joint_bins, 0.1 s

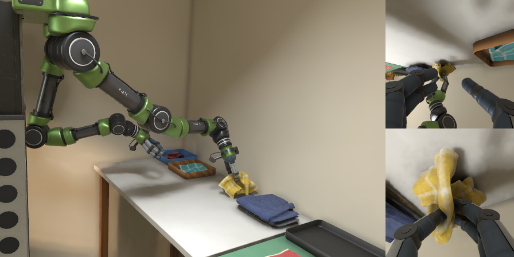R joints -17 48 38 -44 -91 -51, 762 -120 877, 36 -8 -93, 23 97 0, 0, tips 0 -8 146, 12 5 147, -12 5 147. L joints -15 -22 128 -30 -48 -82, 497 110 941, 66 -48 -57, 59 81 0, 35, tips 0 26 146, 12 -26 147, -12 -25 146. Torso joints 630. Base. Camera -37 -1337 1376, 42 89 -20, 91 -42 6

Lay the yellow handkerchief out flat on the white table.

128 124 143 127 120 120 0 128 128 128 128 128 128 128 128 128 128 128 128 128 128 128 69 128 128 128 128 128 128 128 128 128 128 128 128 128
